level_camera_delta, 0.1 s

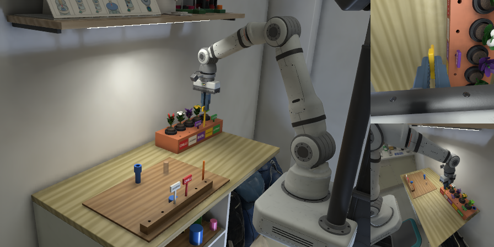R 104 464 1465, -1 100 -1, -80 0 60, 7. Base. Camera 665, 1 35 94, 100 -3 0

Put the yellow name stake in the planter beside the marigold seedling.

R509500555501502500499
